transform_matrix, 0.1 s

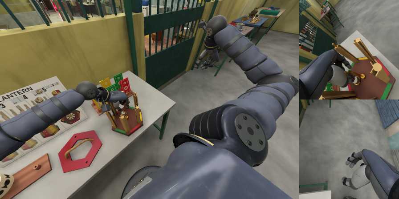R 318 -642 277, 26 16 -95, -41 -88 -26, 36, tips 15 21 124, 24 72 125, 6 72 125, -10 40 66, -21 39 60. L 458 -166 139, 0 -2 -100, 1 100 -2, 9, tips 15 -30 124, 16 -64 126, 6 -44 74, -10 -40 65, -21 -40 58. Base. Camera 109 -52 596, 49 -44 -75, -66 -75 0
right matrix: 0.876 -0.406 0.261 0.318 -0.455 -0.876 0.161 -0.642 0.163 -0.260 -0.952 0.277; gripper: 0.036; thumb: 0.015 0.021 0.124; index: 0.024 0.072 0.125; middle: 0.006 0.072 0.125; ring: -0.010 0.040 0.066; little: -0.021 0.039 0.060
left matrix: -1.000 0.005 0.001 0.458 0.005 1.000 -0.022 -0.166 -0.001 -0.021 -1.000 0.139; gripper: 0.009; thumb: 0.015 -0.030 0.124; index: 0.016 -0.064 0.126; middle: 0.006 -0.044 0.074; ring: -0.010 -0.040 0.065; little: -0.021 -0.040 0.058
base: 0.000 0.000 0.000

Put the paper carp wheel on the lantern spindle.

right gripper: 0.037; index: 0.024 0.073 0.125
left middle: 0.006 -0.043 0.074; little: -0.021 -0.039 0.059
